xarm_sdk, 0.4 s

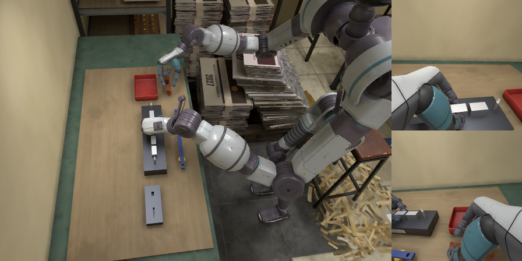R 670 -274 77, 6 62 -78, 99 -13 -3, 14, tips 23 33 153, 23 80 155, 9 55 80. L 764 -33 71, 4 -59 -80, -100 -9 1, 8, tips 22 -38 153, 24 -76 155, 9 -56 78. Camera 774 794 1126, -14 -59 -80, -99 16 6
right.set_servo_cartesian([669.8, -273.9, 77.1, -178.1, -38.3, 81.3])
right.set_gripper_position(102)
right.move_thumb(23.0, 32.9, 153.1)
right.move_index(23.1, 80.3, 154.9)
right.move_middle(9.0, 55.0, 79.8)
left.set_servo_cartesian([763.8, -33.5, 71.1, 179.4, -36.4, -84.7])
left.set_gripper_position(57)
left.move_thumb(22.0, -37.7, 152.8)
left.move_index(24.2, -75.9, 155.0)
left.move_middle(8.8, -56.3, 78.2)

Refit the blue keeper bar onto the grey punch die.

right.set_servo_cartesian([659.8, -205.2, 121.0, -178.5, -38.3, 82.0])
right.set_gripper_position(91)
right.move_thumb(22.1, 33.9, 153.0)
right.move_index(22.9, 80.9, 154.9)
right.move_middle(9.0, 54.3, 88.8)
left.set_servo_cartesian([761.8, -29.2, 104.4, 179.4, -36.9, -84.7])
left.set_gripper_position(113)
left.move_thumb(22.4, -33.1, 152.8)
left.move_index(23.7, -80.8, 155.0)
left.move_middle(8.8, -54.8, 84.2)
